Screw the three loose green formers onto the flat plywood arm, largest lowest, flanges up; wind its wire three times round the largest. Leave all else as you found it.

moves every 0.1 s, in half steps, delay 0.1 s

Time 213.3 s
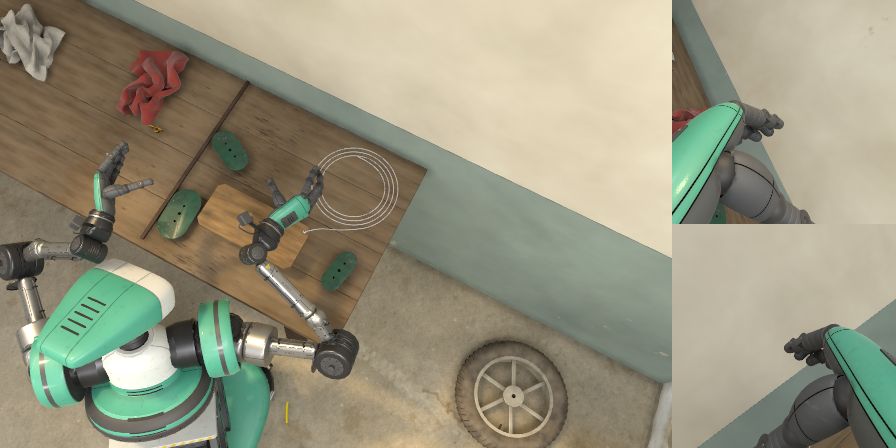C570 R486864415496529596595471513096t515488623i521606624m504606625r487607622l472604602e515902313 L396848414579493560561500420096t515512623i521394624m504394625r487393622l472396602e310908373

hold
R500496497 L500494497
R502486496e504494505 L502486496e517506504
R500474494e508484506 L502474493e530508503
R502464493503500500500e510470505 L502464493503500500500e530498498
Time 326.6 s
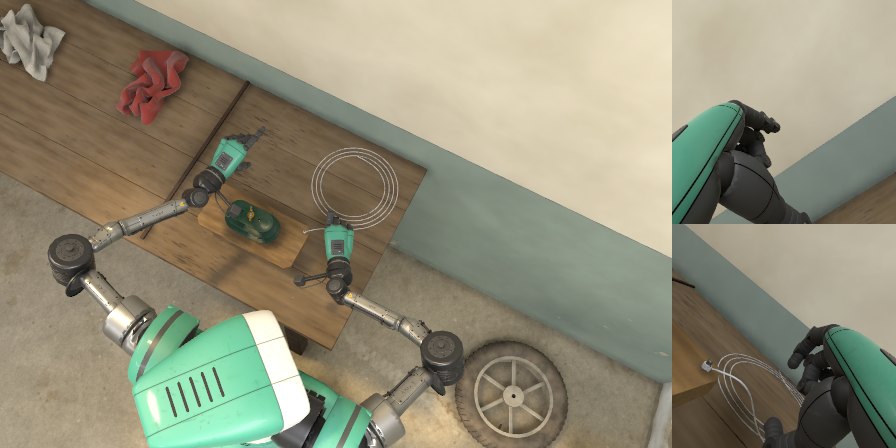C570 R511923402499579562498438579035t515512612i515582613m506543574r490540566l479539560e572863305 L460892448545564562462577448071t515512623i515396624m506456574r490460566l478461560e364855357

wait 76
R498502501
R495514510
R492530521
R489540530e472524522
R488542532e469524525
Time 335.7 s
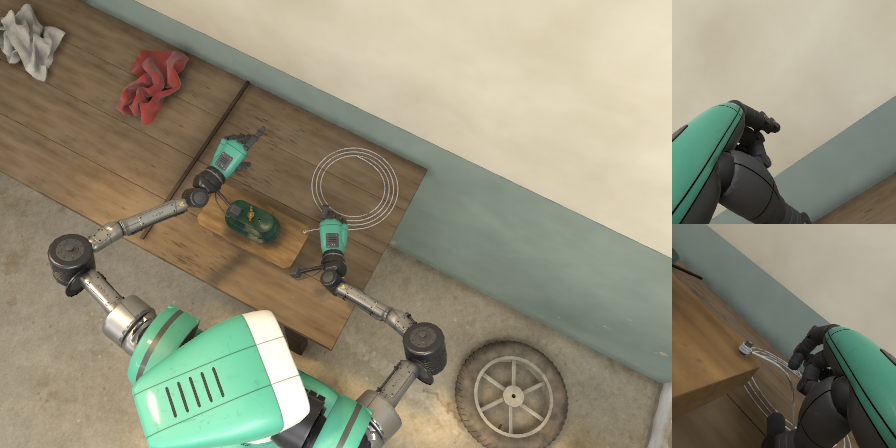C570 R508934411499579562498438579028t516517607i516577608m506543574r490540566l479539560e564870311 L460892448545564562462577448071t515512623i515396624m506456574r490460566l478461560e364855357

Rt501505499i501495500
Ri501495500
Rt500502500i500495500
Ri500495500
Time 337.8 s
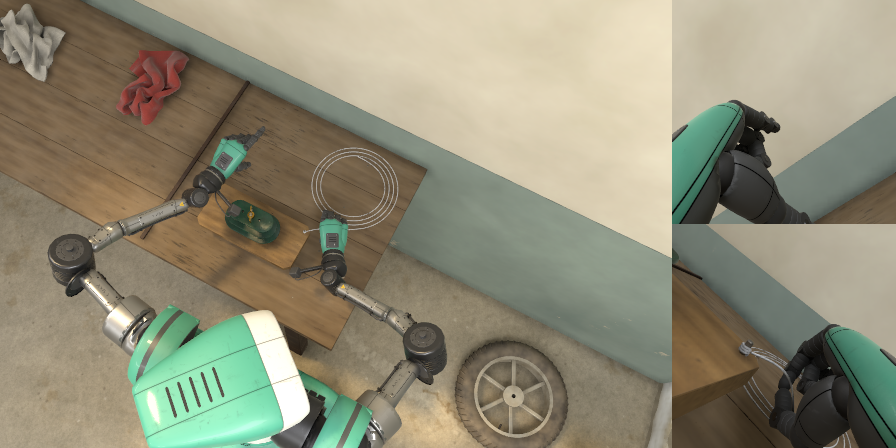C570 R508934411499579562498438579000t517540607i519552609m506543574r490540566l479539560e564870311 L460892448545564562462577448071t515512623i515396624m506456574r490460566l478461560e364855357

Rt501503497i501495497m500500499r500501499l500500499
Rt501506496i502492495m500500497r500500497l500500497
Rt501508496i502492495m500500497r500500497l501500497
Rt501508496m500500497r500500497
Rm500500497r500500497l501501498
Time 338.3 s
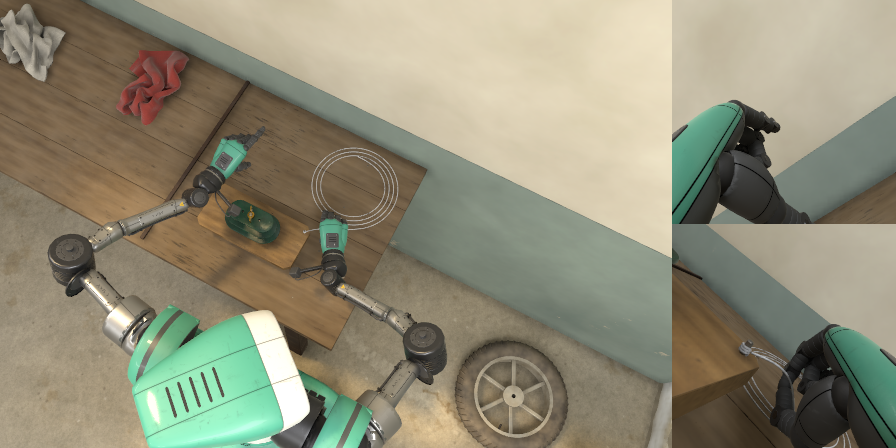C570 R508934411499579562498438579000t517540606i519550607m506543571r490540563l479539557e564870311 L460892448545564562462577448071t515512623i515396624m506456574r490460566l478461560e364855357

Rm500500497r500500497l500500498
Rm500500497r500500497l500500498
Rm500500497r500500497l500500498
Rm500500497l500501498
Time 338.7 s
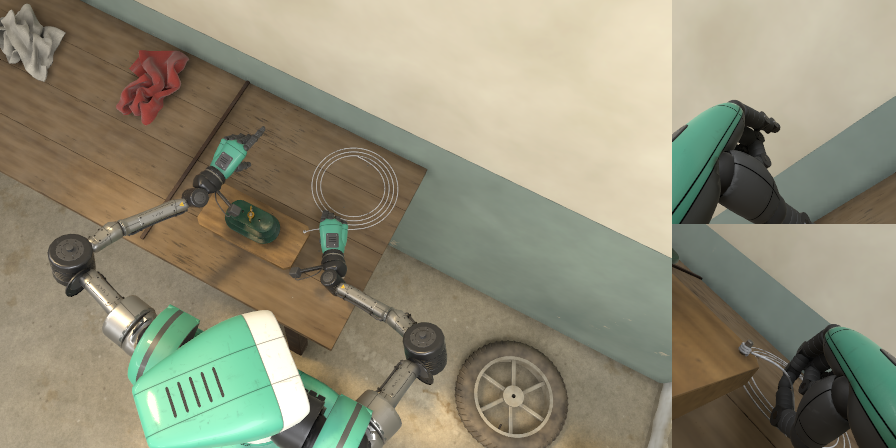C570 R508934411499579562498438579000t517540606i519550607m506544567r490540559l479540554e564870311 L460892448545564562462577448071t515512623i515396624m506456574r490460566l478461560e364855357

Rm500500497r500501498l500501498
Rm500500497l500501498
Rm500501498r500501499l500501498
Rr499501499
Rm500501499r499501499
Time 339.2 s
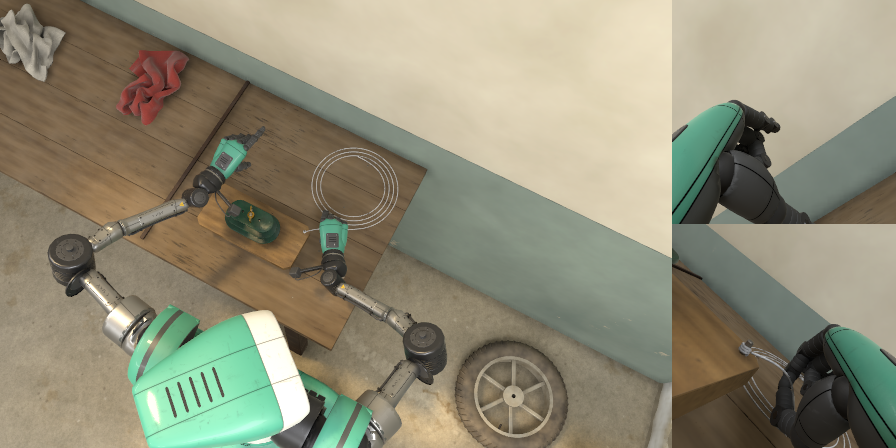C570 R508934411499579562498438579000t517540606i519550607m506545563r490542556l478542551e564870311 L460892448545564562462577448071t515512623i515396624m506456574r490460566l478461560e364855357

Rr500501499
Rr500502499
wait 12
R502498499501500502500 Lt500498501i500501500
R506488495506504500500 Lt500489501i500506501
R515478490514510498500 Lt500485501i500511501
R524464485521516497500 Lt500488501i500509500
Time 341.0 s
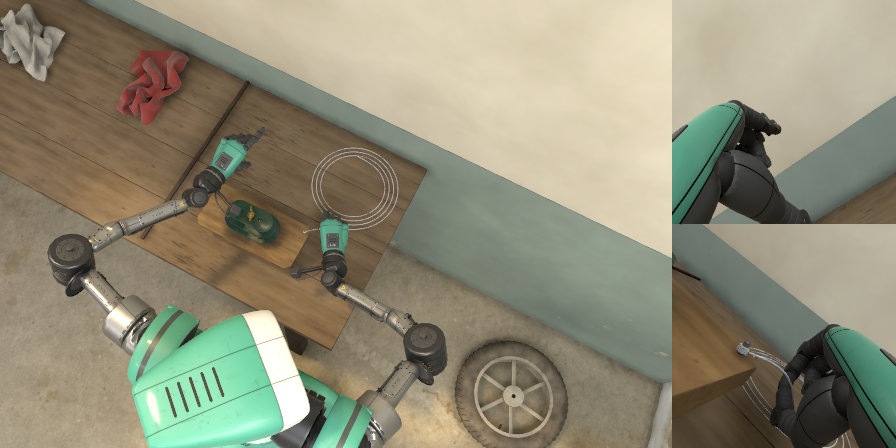C570 R509932410500577564500436577000t517540606i519550607m506545563r490543556l478542551e565871310 L460892448545564562462577448063t515507624i515403626m506456574r490460566l478461560e364855357

R530456482527520498500e511510485 Lt500492500
R531450481531522496500e509508486 Li500507491
R533450479531522496500e506510489 Li500503496
R540448479531524496500e509510486 Lt500498495i500503492
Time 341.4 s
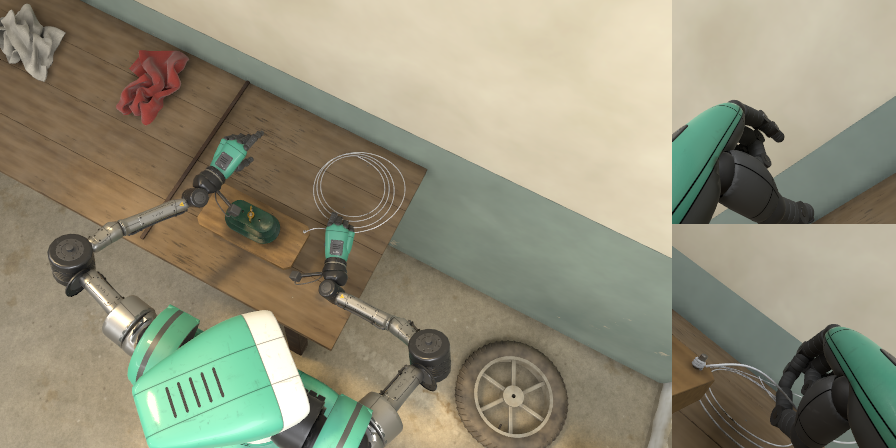C570 R515923407512562577508422562000t517540606i519550607m506545563r490543556l478542551e567873306 L460892448545564562462577448045t515496624i515414622m506456574r490460566l478461560e364855357

R548444476532524494500e512506487 Lt500496493i500501496
R553440472532524491500e515500484 Lt500496493
R562438470530524489500e517496483 Lt500497498i500502499
R565436467529526491500e518492481 Lt499500500i500500499
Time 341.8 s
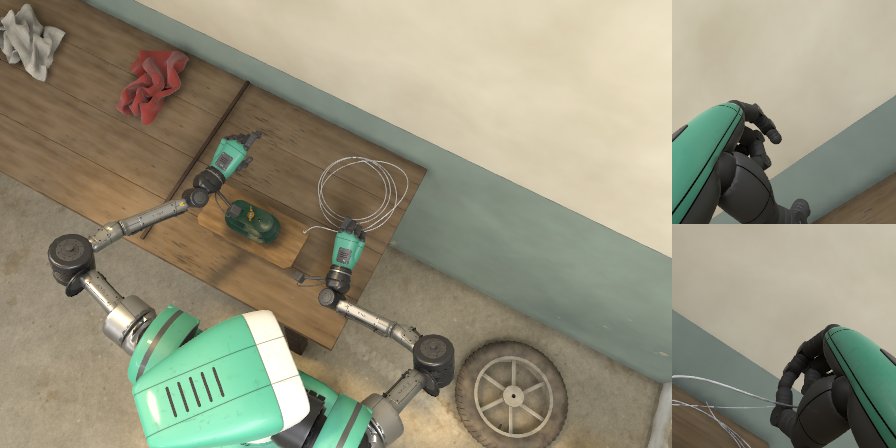C570 R527910402529543586513410541000t517540606i519550607m506545563r490543556l478542551e571873303 L460892448545564562462577448040t515491617i515416617m506456574r490460566l478461560e364855357

R569438466526526490500e521492479 L502498496t499499498
R576446463519522491500e529486469 L515494484502502499500t500500498i500499500
R585456455513520494500e537480454 L533488471t500500498
R593464448507518496500e542476442 L553482454503504497500
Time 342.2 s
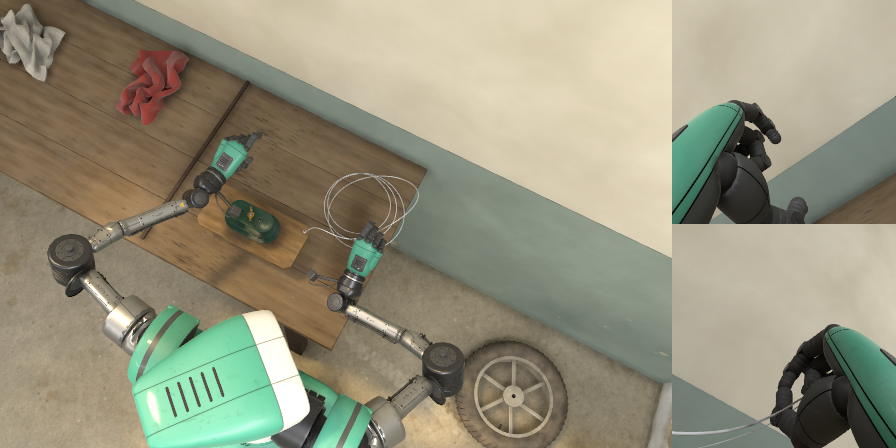C570 R543897394546526585512404524000t517540606i519550607m506545563r490543556l478542551e577870296 L462891446546564562462577449039t515491616i515416616m506456574r490460566l478461560e364855358

R594470447503516500500e543474433 L566476442505506496500
R594472447500514500500e540474428 L574478433505506496500
R594472447500514500500e536472426 L577480430505506496500
R594474447500514500500e529474424 L578488429505506496500
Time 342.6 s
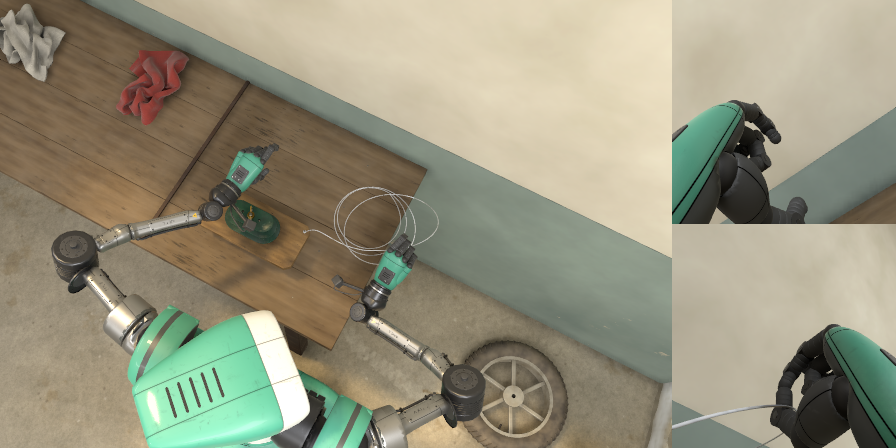C570 R563890382555524580514403520000t517540606i519550607m506545563r490543556l478542551e586864280 L476887433550561562463579452040t515491616i515416616m506456574r490460566l478461560e368855361

R594472447500514500500e524476421 L580494430505506496500
R596470448502514499500e518476420 L578498429505508496500
R594474447500514500500e512480420 L577506427505508496500
R594470447500514500500e507482422 L577510430503506495500
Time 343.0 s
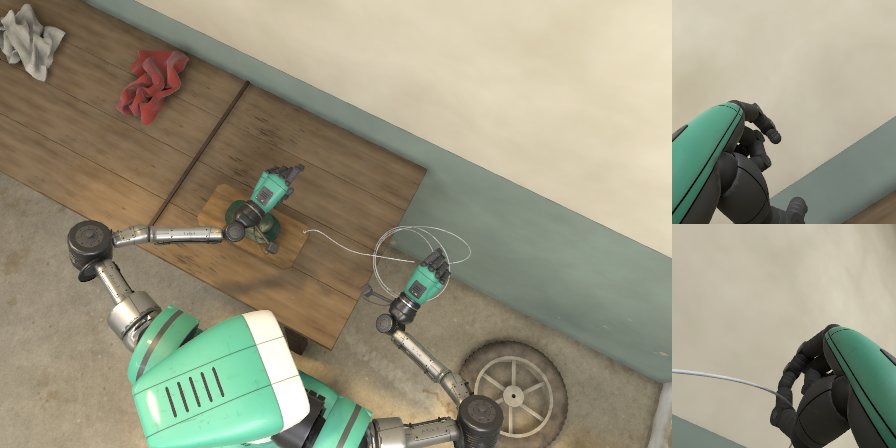C570 R584884371563524574516403518000t517540606i519550607m506545563r490543556l478542551e590859263 L493886418555557561463582457040t515491616i515416616m506456574r490460566l478461560e377856369

R594472447500516500500e504484422 L578514429503506495500
R594472447500514500500e498488425 L578510429505506496500e573518537
R594472447500514500500e495488427 L577506427505506496500e577516533
R596470445500514500500 L577500427505508496500e583516528
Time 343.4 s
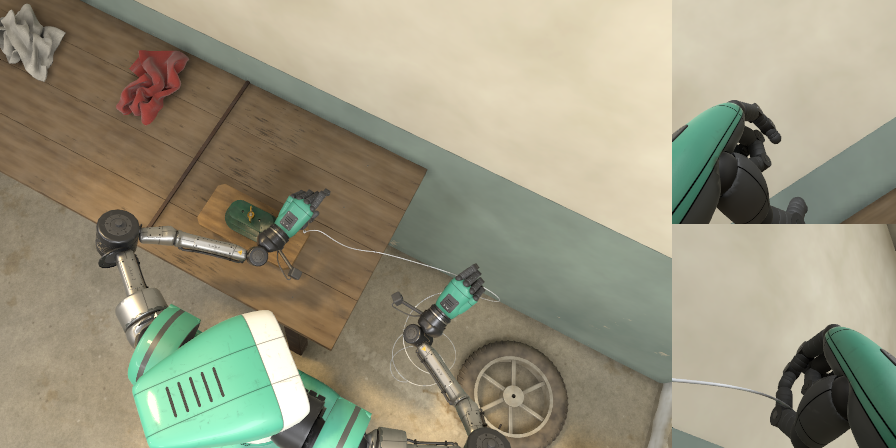C570 R604878359570524567518403517000t517540606i519550607m506545563r490543556l478542551e590856247 L510888403559553560464585461040t515491616i515416616m506456574r490460566l478461560e393860377

R596472445500514500500 L577498427505508496500e586520523
R596472445500514500500 L577496427505506496500e588522519
R594472447502514499500 L576494426505506496500e590522512
R594472447500514500500 L576496426505506496500e592522505
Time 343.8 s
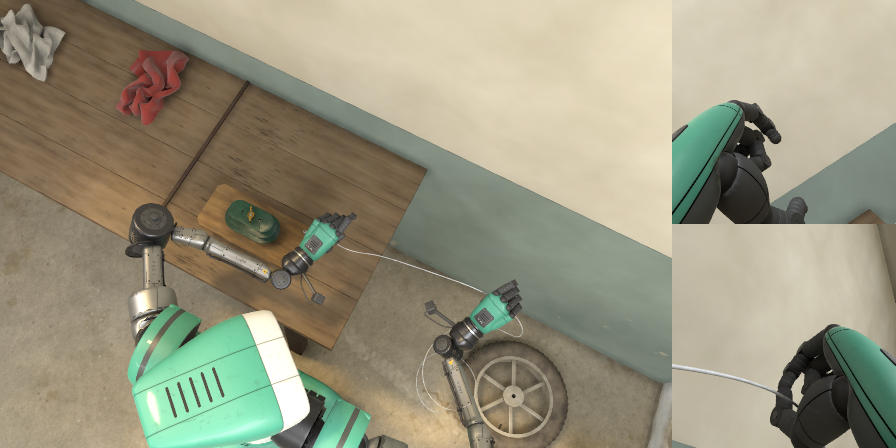C570 R625873348577524559519403515000t517540606i519550607m506545563r490543556l478542551e587855235 L526888387564550559464587465040t515491616i515416616m506456574r490460566l478461560e412865380

R594470447500514500500 L577494427505506496500e594522498
R593472445500514500500 L576494426505508496500e593522491
R590472448500514500500 L574494427505508496500e590520485
R580476454500512500500 L573494428503506495500e589518480
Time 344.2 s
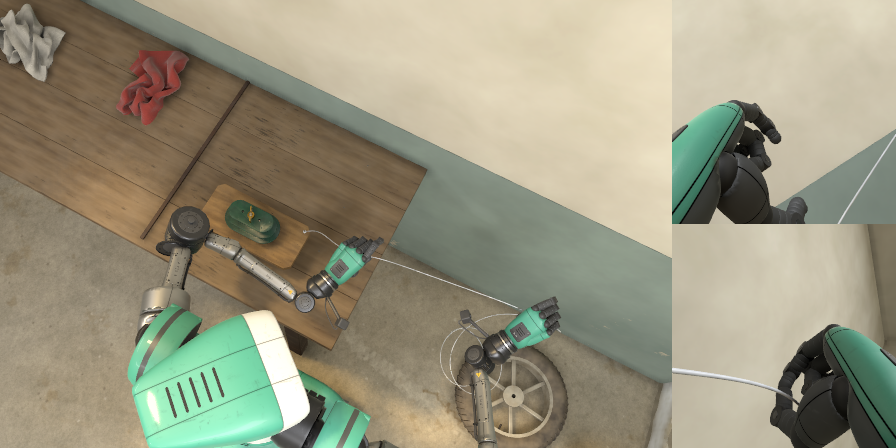C570 R645867336583524551521403513000t517540606i519550607m506545563r490543556l478542551e584854228 L543886371568546557465589470040t515491616i515416616m506456574r490460566l478461560e431869379

R569480461500510500500 L571496430503506495500e585518473
R553482470500508500500 L562496438505506496500e573514474
R537486478500506500500 L552494447505506496500e560508474
R519494489500504500500 L538498459
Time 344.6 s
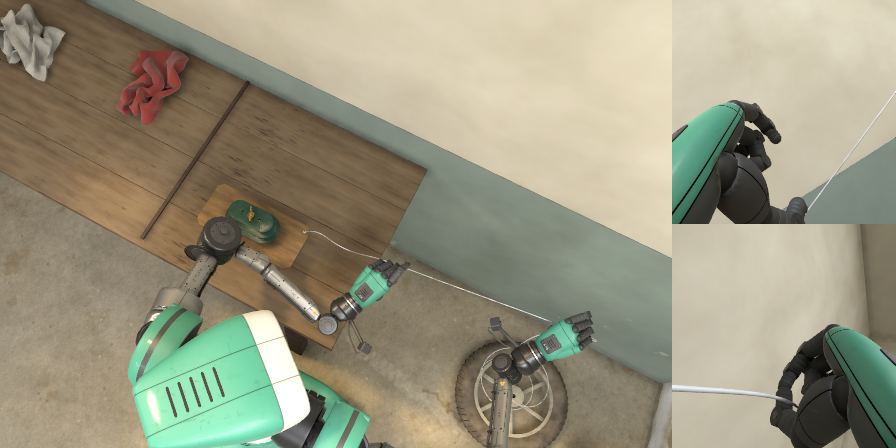C570 R659863328586524545522403512000t517540606i519550607m506545563r490543556l478542551e583855226 L557885357572542556467591474040t515491616i515416616m506456574r490460566l478461560e448873373

L526496472502502499500
L514500485
hold
hold
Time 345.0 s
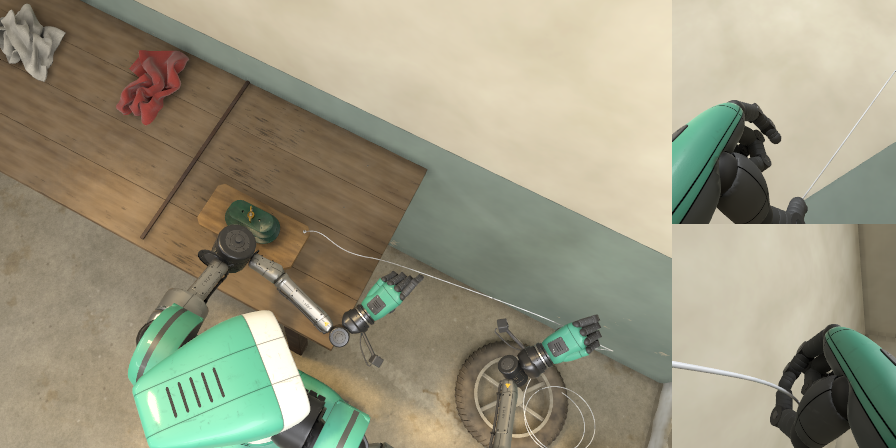C570 R661862327587524544522403511000t517540606i519550607m506545563r490543556l478542551e584854226 L562885352572541556468591475040t515491616i515416616m506456574r490460566l478461560e452874371

hold
hold
hold
L500498500
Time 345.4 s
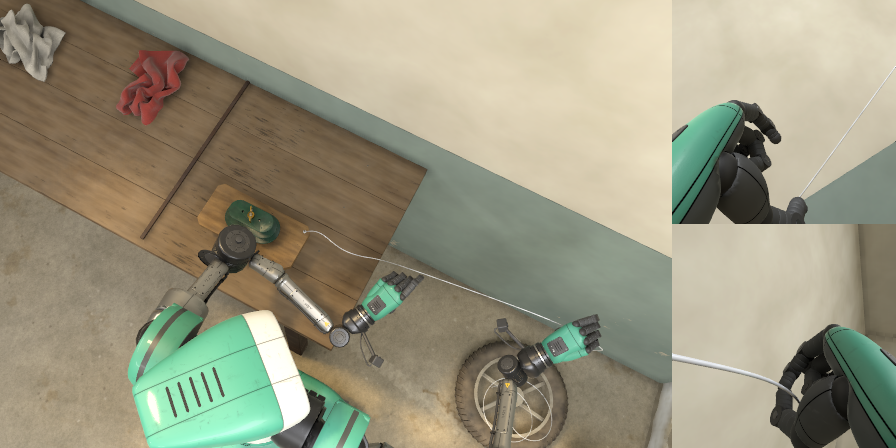C570 R660862327587524544522403511000t517540606i519550607m506545563r490543556l478542551e584854226 L562885352573541555467591475040t515491616i515416616m506456574r490460566l478461560e452874371

hold
hold
hold
hold
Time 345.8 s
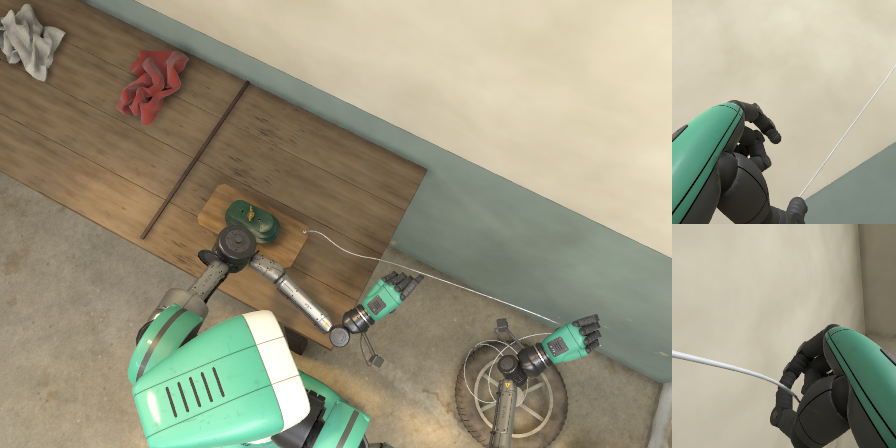C570 R660862327587524544522403511000t517540606i519550607m506545563r490543556l478542551e584854226 L562885352573541555467591475040t515491616i515416616m506456574r490460566l478461560e452874371

hold
hold
hold
hold
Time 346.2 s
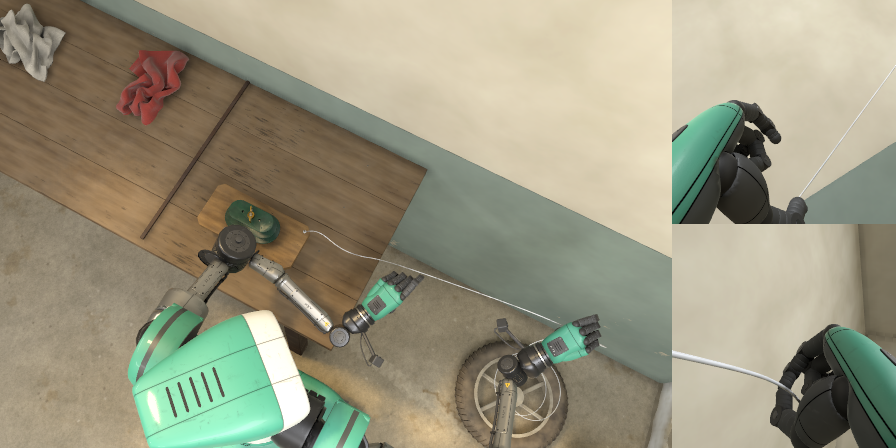C570 R660862327587524544522403511000t517540606i519550607m506545563r490543556l478542551e584854226 L562885352573541555467591475040t515491616i515416616m506456574r490460566l478461560e452874371

hold
L516506510
L535514522
L548518530e522500489
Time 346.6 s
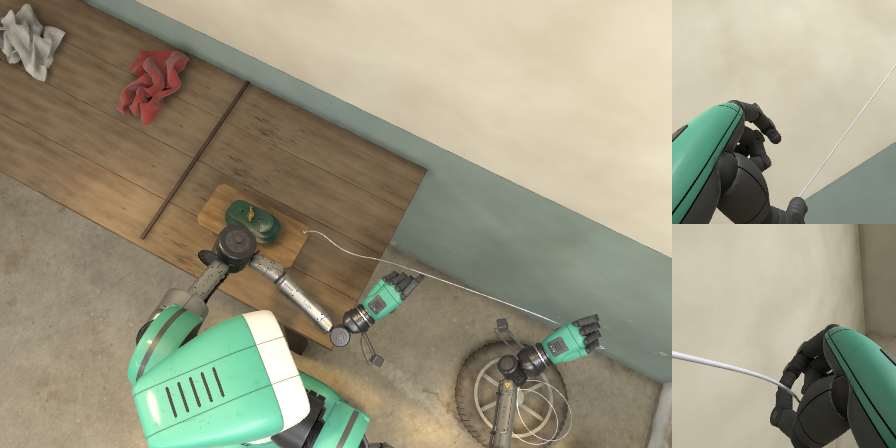C570 R660862327587524544522403511000t517540606i519550607m506545563r490543556l478542551e584854226 L565886353573541555468591475040t515491616i515416616m506456574r490460566l478461560e453874370

L550518533t500497496i500503496e524496487
L545512533t501492491i501508491e521498487
L539504530t502488492i502512492e518498487
L535500528t502489495i502511496
